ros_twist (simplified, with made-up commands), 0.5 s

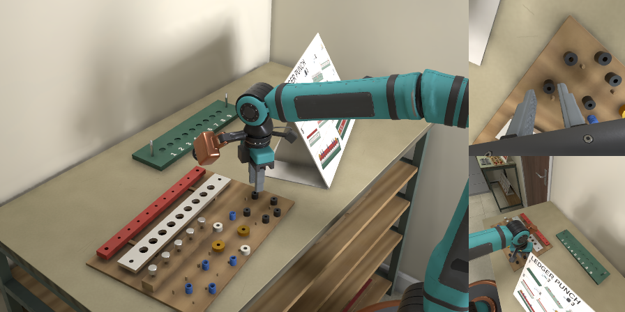R 523 94 53, -1 0 -100, -86 52 1, 30. Base. Camera -143 1001 878, 53 -65 -55, -78 -63 0

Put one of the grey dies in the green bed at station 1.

twist: {linear: {x: -0.002, y: 0.009, z: -0.023}, angular: {x: 0.00, y: 0.00, z: 0.00}}
gripper: {position: 0.030}
cmd_vel: {linear: {x: 0.000, y: 0.000}, angular: {z: 0.000}}
